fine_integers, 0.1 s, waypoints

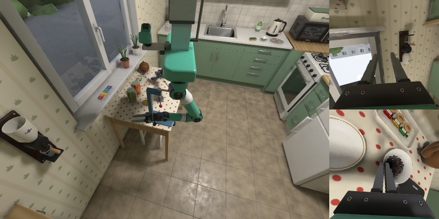R 263 -581 49, 59 -17 -79, 28 -87 39, 4. L 318 228 285, 99 8 -10, -8 100 0, 38. Base. Camera 26 906 1174, 5 -66 -75, -100 -7 0
26299,-58088,4851,26568,5705,8142,433,31827,22796,28526,-709,16710,626,3771,0,0,0

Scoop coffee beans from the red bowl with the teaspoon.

26084,-57904,4851,26631,5722,8040,0,31825,22812,28559,-708,16710,626,3771,30,-57,0
